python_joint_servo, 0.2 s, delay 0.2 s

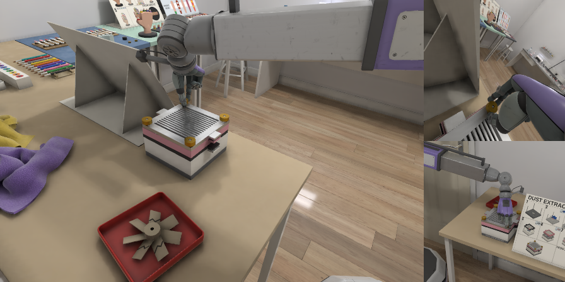R joints -6 80 221 -37 -71 81, 797 -25 876, 0 -1 -100, 41 -91 1, 17, tips 10 31 122, 25 62 123, 5 64 123, -7 28 65, -16 31 56. Torso joints 695. Base. Camera 391 517 1216, 40 -71 -58, -85 -52 5
arm.servo_j([-0.103, 1.402, 0.221, -0.654, -1.247, 1.420])
arm.gripper.move(0.017)
arm.move_thumb(0.010, 0.031, 0.122)
arm.move_index(0.025, 0.062, 0.123)
arm.move_middle(0.005, 0.064, 0.123)
arm.move_ring(-0.007, 0.028, 0.065)
arm.move_little(-0.016, 0.031, 0.056)
torso.move(0.695)
base.move(0.000, 0.000, 0.000)

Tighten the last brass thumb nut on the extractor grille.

arm.servo_j([-0.011, 1.388, 0.170, -0.354, -0.826, 0.597])
arm.gripper.move(0.022)
arm.move_thumb(0.009, 0.028, 0.121)
arm.move_index(0.025, 0.066, 0.123)
arm.move_middle(0.005, 0.067, 0.123)
arm.move_ring(-0.009, 0.029, 0.065)
arm.move_little(-0.016, 0.031, 0.057)
